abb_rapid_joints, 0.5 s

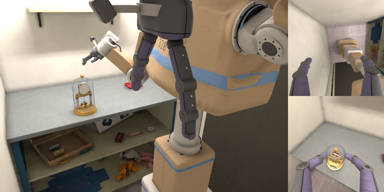R joints 2 6 47 128 69 -78 34, 213 -665 1144, 34 -68 -64, -89 -45 0, 45, tips 0 -31 146, 0 30 147. L joints 150 37 -123 109 -84 45 -120, 332 308 1368, 0 0 -100, 0 -100 0, 126, tips 0 75 146, 0 -74 147. Torso joints 731. Base. Camera 478 546 1507, -42 -80 -43, -89 45 4
T_ROB_R: MoveAbsJ [2.4,6.2,46.7,128.2,69.3,-78.5,33.8], vmax, fine, tool0;
T_ROB_R: g_MoveTo 45.3;
T_ROB_R: Set_thumb [0.0,-31.5,146.4];
T_ROB_R: Set_index [0.0,30.4,146.6];
T_ROB_L: MoveAbsJ [149.7,37.2,-123.2,108.9,-84.2,44.6,-119.9], vmax, fine, tool0;
T_ROB_L: g_MoveTo 126.1;
T_ROB_L: Set_thumb [0.0,74.5,146.0];
T_ROB_L: Set_index [0.0,-74.0,146.6];
Set_torso [730.5];
Set_base [0.0,0.0,0.0];

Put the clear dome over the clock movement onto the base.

Stop;
